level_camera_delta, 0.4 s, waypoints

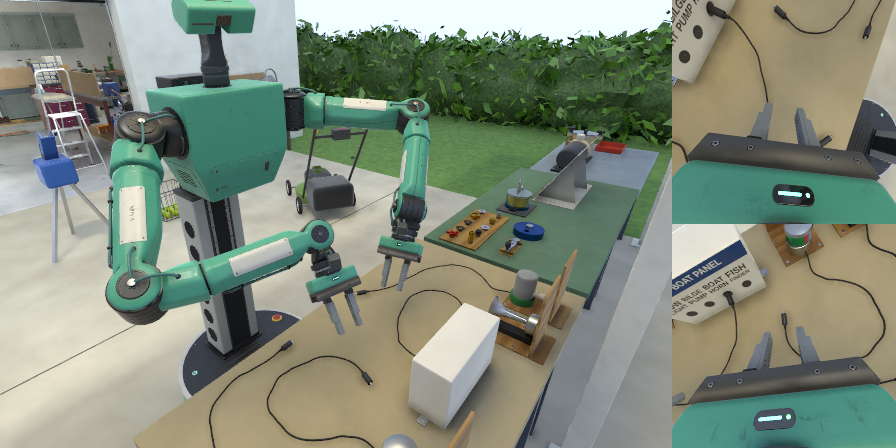R 16 576 645, 34 79 -50, -86 4 -52, 36. L 137 601 825, -26 82 -50, -88 1 47, 34. Base. Camera 696, -1 45 89, 100 2 0

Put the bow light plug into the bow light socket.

R526555489498505503500 L497503545500535500500 B500500500
